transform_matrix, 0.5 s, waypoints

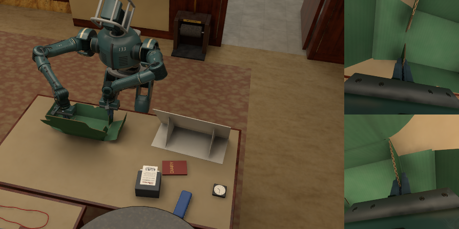R 533 -155 46, 11 1 -99, 4 -100 0, 2. L 434 82 68, 10 0 -99, 4 -100 0, 2. Base. Camera 1647 741 1470, -68 -16 -72, -25 97 2
right matrix: 0.993 0.040 0.114 0.533 0.039 -0.999 0.005 -0.155 0.114 -0.001 -0.994 0.046; gripper: 0.002
left matrix: 0.994 0.041 0.102 0.434 0.041 -0.999 0.000 0.082 0.102 0.004 -0.995 0.068; gripper: 0.002
base: 0.000 0.000 0.000

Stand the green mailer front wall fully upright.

right matrix: 0.974 0.037 0.225 0.527 0.037 -0.999 0.003 -0.155 0.225 0.006 -0.974 0.034; gripper: 0.000
left matrix: 0.976 0.054 -0.209 0.457 0.055 -0.998 -0.005 0.083 -0.209 -0.007 -0.978 0.056; gripper: 0.000
